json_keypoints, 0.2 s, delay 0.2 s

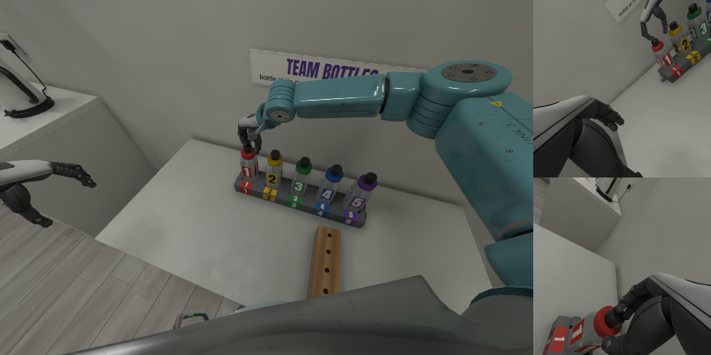R 569 -41 229, 2 2 -100, 86 51 3, 37, tips 15 20 124, 21 73 125, 4 73 125. L 396 373 292, 0 0 -100, -90 43 0, 85, tips 15 3 124, 21 -97 125, 4 -97 125. Base. Camera 126 -13 623, 61 -11 -78, -18 -98 0
{"right": {"points": [567.1, -43.6, 349.2, 544.9, -55.3, 228.5, 594.0, -26.1, 230.1], "thumb": [15.3, 20.4, 124.5], "index": [20.9, 72.7, 124.9], "middle": [4.1, 72.5, 124.7]}, "left": {"points": [396.1, 373.4, 412.4, 349.0, 395.6, 292.2, 443.6, 350.5, 292.5], "thumb": [15.2, 3.1, 124.4], "index": [21.0, -96.7, 125.5], "middle": [4.2, -96.5, 125.2]}, "base": [0.0, 0.0, 0.000]}

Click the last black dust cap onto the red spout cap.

{"right": {"points": [584.7, -33.4, 353.5, 558.6, -47.6, 233.5, 609.8, -17.1, 233.6], "thumb": [15.4, 20.3, 124.5], "index": [21.0, 74.4, 125.5], "middle": [4.1, 75.9, 126.4]}, "left": {"points": [397.1, 373.3, 412.8, 350.1, 395.4, 292.7, 444.4, 350.5, 293.0], "thumb": [15.5, 2.8, 124.8], "index": [21.0, -96.8, 125.5], "middle": [4.2, -97.1, 125.2]}, "base": [0.0, 0.1, 0.000]}
